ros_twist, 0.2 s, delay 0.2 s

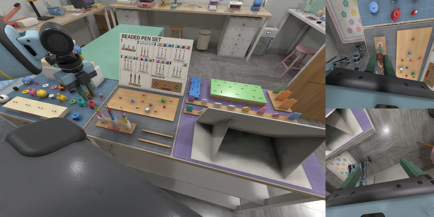R 390 -467 352, 0 0 -100, 0 -100 0, 110. L 364 477 171, -1 0 -100, 100 -7 -1, 20. Base. Head 30 48. Camera 184 39 514, 58 33 -74, 50 -87 0

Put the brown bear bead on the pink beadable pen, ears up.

right_twist: {linear: {x: 0.000, y: 0.000, z: 0.000}, angular: {x: 0.00, y: 0.00, z: 0.00}}
right_gripper: {position: 0.110}
left_twist: {linear: {x: 0.000, y: -0.002, z: -0.063}, angular: {x: 0.00, y: 0.00, z: 0.00}}
left_gripper: {position: 0.018}
cmd_vel: {linear: {x: 0.000, y: 0.000}, angular: {z: 0.00}}
head: {pan: 0.00, tilt: 0.00}
